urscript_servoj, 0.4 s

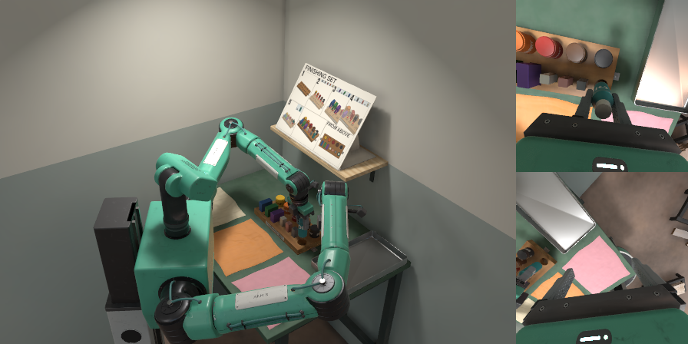R joints 106 9 -85 87 -74 98 -99, 534 67 267, 0 0 -100, 0 -100 0, 110. L joints -49 114 46 124 91 -76 84, 488 357 123, 14 8 -99, 50 -86 0, 35. Torso joints 543. Base. Camera 253 -1123 1321, 3 84 -54, 100 -5 -1
servoj([1.8580, 0.1521, -1.4757, 1.5259, -1.2924, 1.7176, -1.7333]) # right
rq_move(0) # right
servoj([-0.8499, 1.9908, 0.8093, 2.1712, 1.5831, -1.3216, 1.4605]) # left
rq_move(174) # left
set_torso([0.543])
set_base([0.000, 0.000, 0.0000])

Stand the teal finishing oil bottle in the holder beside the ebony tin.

servoj([-0.8464, 2.0271, 0.7021, 2.1734, 1.5375, -1.2151, 1.4885]) # left
rq_move(179) # left
